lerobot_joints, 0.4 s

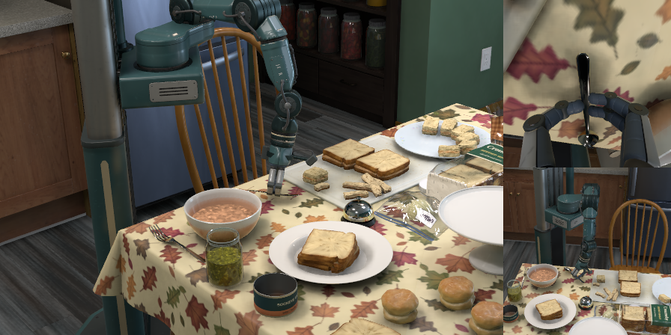R joints -52 105 74 88 -44 22 92, 305 -197 13, -20 -17 -96, -20 -96 21, 4, tips 0 -11 108, 10 8 109, -10 7 109. Torso joints 740. Camera 89 -2007 918, 8 91 -41, 99 -11 -3
{"j1.pos": -51.8, "j2.pos": 104.8, "j3.pos": 74.2, "j4.pos": 88.4, "j5.pos": -44.1, "j6.pos": 22.0, "j7.pos": 91.6, "grip.pos": 4, "thumb_x.pos": 0.0, "thumb_y.pos": -11.2, "thumb_z.pos": 107.7, "index_x.pos": 9.7, "index_y.pos": 8.2, "index_z.pos": 108.8, "middle_x.pos": -9.7, "middle_y.pos": 7.3, "middle_z.pos": 109.2, "t1.pos": 740.5}

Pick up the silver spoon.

{"j1.pos": -44.7, "j2.pos": 98.7, "j3.pos": 66.1, "j4.pos": 94.8, "j5.pos": -35.0, "j6.pos": 23.4, "j7.pos": 81.3, "grip.pos": 0, "thumb_x.pos": 0.0, "thumb_y.pos": -8.8, "thumb_z.pos": 105.6, "index_x.pos": 9.7, "index_y.pos": 6.2, "index_z.pos": 107.7, "middle_x.pos": -9.7, "middle_y.pos": 5.6, "middle_z.pos": 108.0, "t1.pos": 740.6}
